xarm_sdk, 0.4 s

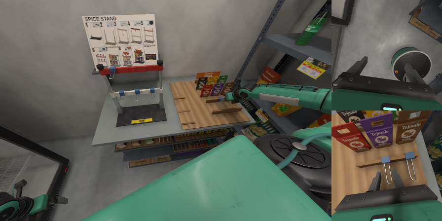R 463 -675 932, 50 -15 -85, -29 -96 -1, 34. L 343 438 823, 0 0 -100, 0 -100 0, 110. Base. Head -26 49. Camera 123 -34 1487, 59 -28 -75, -43 -90 0
right.set_servo_cartesian([463.3, -675.0, 931.8, -179.6, -31.7, -17.3])
right.set_gripper_position(259)
left.set_servo_cartesian([343.3, 437.7, 823.3, -179.9, 0.1, 0.1])
left.set_gripper_position(850)
base.move(0.0, 0.0, 0.0)
head.move(-25.6, 48.7)

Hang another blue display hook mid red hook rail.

right.set_servo_cartesian([473.9, -680.0, 914.3, -179.7, -32.2, -17.2])
left.set_servo_cartesian([343.4, 437.5, 823.4, -179.9, 0.1, 0.1])
head.move(-25.5, 48.8)
